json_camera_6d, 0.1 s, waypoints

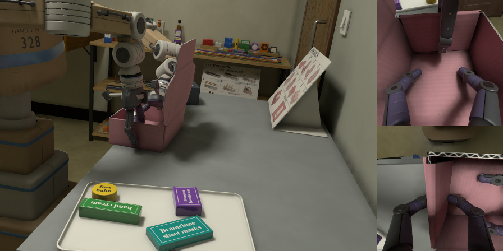R -144 35 1082, 5 95 31, 22 -32 92, 28, tips 0 -23 145, 0 22 144. L -121 19 1163, -23 84 -48, -97 -16 19, 76, tips 0 46 146, 0 -47 146. Base. Camera 1212, 10 -94 -33
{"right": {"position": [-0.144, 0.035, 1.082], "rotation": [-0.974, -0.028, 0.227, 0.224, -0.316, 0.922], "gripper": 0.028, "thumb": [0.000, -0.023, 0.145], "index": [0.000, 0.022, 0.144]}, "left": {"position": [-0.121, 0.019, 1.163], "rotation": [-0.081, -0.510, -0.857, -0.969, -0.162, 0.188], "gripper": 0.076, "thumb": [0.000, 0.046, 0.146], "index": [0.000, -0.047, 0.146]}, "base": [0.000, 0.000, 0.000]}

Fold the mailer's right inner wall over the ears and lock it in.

{"right": {"position": [-0.145, 0.038, 1.083], "rotation": [-0.973, -0.036, 0.228, 0.226, -0.338, 0.914], "gripper": 0.010, "thumb": [0.000, -0.014, 0.143], "index": [0.000, 0.013, 0.143]}, "left": {"position": [-0.124, 0.027, 1.166], "rotation": [-0.082, -0.495, -0.865, -0.968, -0.166, 0.187], "gripper": 0.073, "thumb": [0.000, 0.044, 0.147], "index": [0.000, -0.046, 0.147]}, "base": [0.000, 0.000, 0.000]}
